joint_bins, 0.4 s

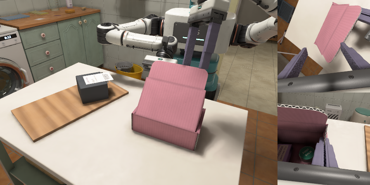R joints 91 28 -93 124 -155 97 98, 557 -79 106, 91 -4 -42, -7 -100 -4, 2. L joints 117 17 -80 78 -88 102 4, 541 65 245, 39 -1 -92, -77 -55 -32, 95. Torso joints 197. Base. Camera 1088 117 469, -78 -33 -53, -40 92 2

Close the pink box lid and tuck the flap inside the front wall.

128 128 128 128 128 128 128 0 125 150 123 199 101 109 171 189 128 128 128 128
